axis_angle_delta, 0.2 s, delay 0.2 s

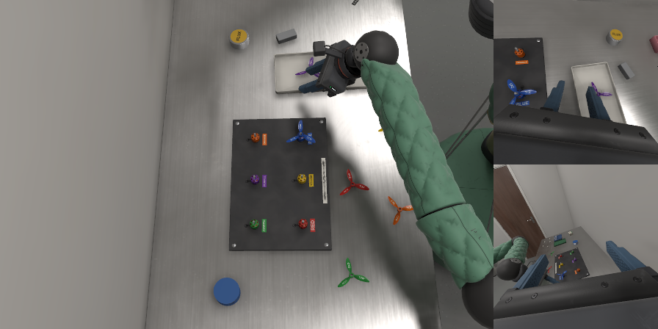R 460 -654 328, 81 57 -14, 57 -82 -4, 110. L 458 -459 77, 28 -59 -76, -90 -43 0, 42. Camera 989 9 1178, -23 -34 -91, -72 69 -8

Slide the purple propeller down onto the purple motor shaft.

right position: 0.0 0.0 0.0; rotation: -0.63 -0.73 -0.24 0.1
left position: -5.3 -4.1 -1.8; rotation: -0.05 0.15 -0.99 2.4; gripper: 4.5
